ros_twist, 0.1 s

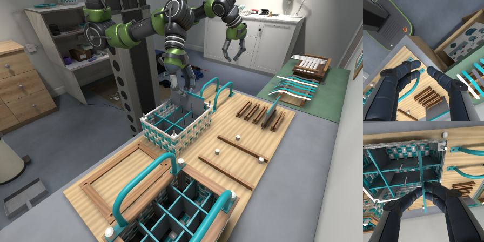R 425 -194 960, 27 11 -96, -2 99 10, 0, tips 0 -8 145, 12 7 146, -12 7 146. L 403 197 960, 0 0 -100, 75 66 0, 12, tips 0 15 145, 12 -14 147, -12 -14 146. Base. Camera 758 -616 1273, -50 59 -64, 77 63 -3

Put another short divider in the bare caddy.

right_twist: {linear: {x: 0.005, y: -0.002, z: -0.098}, angular: {x: 0.00, y: 0.00, z: 0.00}}
right_gripper: {position: 0.000}
right_thumb: {thumb_x: 0.000, thumb_y: 0.000, thumb_z: 0.000}
right_index: {index_x: 0.000, index_y: 0.000, index_z: 0.000}
right_middle: {middle_x: 0.000, middle_y: 0.000, middle_z: 0.000}
left_twist: {linear: {x: 0.000, y: 0.000, z: 0.000}, angular: {x: 0.00, y: 0.00, z: 0.00}}
left_gripper: {position: 0.012}
left_thumb: {thumb_x: 0.000, thumb_y: 0.000, thumb_z: 0.000}
left_index: {index_x: 0.000, index_y: 0.000, index_z: 0.000}
left_middle: {middle_x: 0.000, middle_y: 0.000, middle_z: 0.000}
cmd_vel: {linear: {x: 0.000, y: 0.000}, angular: {z: 0.00}}
